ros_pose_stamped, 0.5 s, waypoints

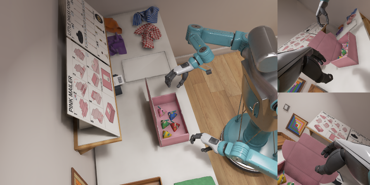R 598 -38 1079, 48 25 -84, 87 1 49, 41, tips 15 18 125, 21 74 125, 4 75 125. L 553 264 966, 44 -20 -87, -55 71 -44, 47, tips 15 -15 125, 21 -78 126, 4 -77 125. Base. Camera 786 799 2213, 0 -59 -80, -98 17 -12
right_pose: {position: {x: 0.5977, y: -0.0378, z: 1.0792}, orientation: {x: 0.652, y: 0.705, z: 0.263, w: 0.094}}
right_gripper: {position: 0.0411}
right_thumb: {thumb_x: 0.0155, thumb_y: 0.0184, thumb_z: 0.1248}
right_index: {index_x: 0.0209, index_y: 0.0744, index_z: 0.1253}
right_middle: {middle_x: 0.0040, middle_y: 0.0746, middle_z: 0.1252}
left_pose: {position: {x: 0.5528, y: 0.2640, z: 0.9657}, orientation: {x: -0.336, y: 0.908, z: -0.177, w: 0.177}}
left_gripper: {position: 0.0468}
left_thumb: {thumb_x: 0.0154, thumb_y: -0.0154, thumb_z: 0.1247}
left_index: {index_x: 0.0212, index_y: -0.0778, index_z: 0.1256}
left_middle: {middle_x: 0.0043, middle_y: -0.0766, middle_z: 0.1252}
base: {forward: 0.0000, left: 0.0000, turn_left: 0.000}

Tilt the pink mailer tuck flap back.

right_pose: {position: {x: 0.6897, y: -0.0011, z: 1.1249}, orientation: {x: 0.651, y: 0.704, z: 0.267, w: 0.095}}
right_gripper: {position: 0.0307}
right_thumb: {thumb_x: 0.0152, thumb_y: 0.0261, thumb_z: 0.1232}
right_index: {index_x: 0.0209, index_y: 0.0691, index_z: 0.1243}
right_middle: {middle_x: 0.0041, middle_y: 0.0707, middle_z: 0.1242}
left_pose: {position: {x: 0.5887, y: 0.1947, z: 0.9267}, orientation: {x: -0.051, y: 0.979, z: -0.053, w: 0.187}}
left_gripper: {position: 0.0286}
left_thumb: {thumb_x: 0.0155, thumb_y: -0.0284, thumb_z: 0.1228}
left_index: {index_x: 0.0212, index_y: -0.0669, index_z: 0.1246}
left_middle: {middle_x: 0.0043, middle_y: -0.0694, middle_z: 0.1242}
base: {forward: 0.0000, left: -0.0002, turn_left: 0.000}
